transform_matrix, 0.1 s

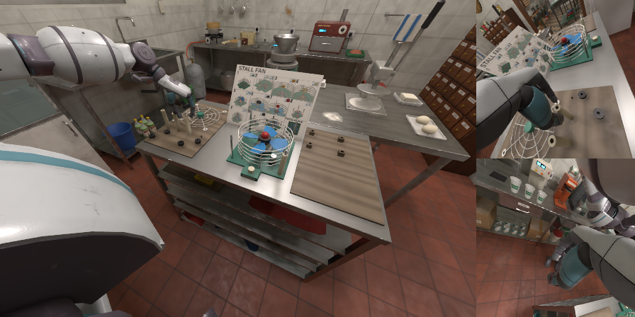R 620 -439 284, 0 0 -100, -100 9 0, 36, tips 21 30 153, 30 86 155, 6 86 155. L 518 708 121, 0 0 -100, -75 66 0, 17, tips 21 -32 153, 23 -84 155, 9 -54 93. Base. Head 45 45. Camera 215 58 496, 50 50 -70, 71 -71 0
right matrix: -0.087 -0.996 0.002 0.620 -0.996 0.087 0.003 -0.439 -0.003 -0.001 -1.000 0.284; gripper: 0.036; thumb: 0.021 0.030 0.153; index: 0.030 0.086 0.155; middle: 0.006 0.086 0.155
left matrix: -0.656 -0.755 0.001 0.518 -0.755 0.656 0.005 0.708 -0.004 0.002 -1.000 0.121; gripper: 0.017; thumb: 0.021 -0.032 0.153; index: 0.023 -0.084 0.155; middle: 0.009 -0.054 0.093
base: 0.000 0.000 0.000
head: 0.783 0.780

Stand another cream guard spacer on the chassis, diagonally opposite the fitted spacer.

left matrix: -0.656 -0.755 0.001 0.518 -0.755 0.656 0.004 0.708 -0.003 0.002 -1.000 0.115; gripper: 0.014; thumb: 0.021 -0.034 0.153; index: 0.023 -0.083 0.155
head: 0.781 0.780
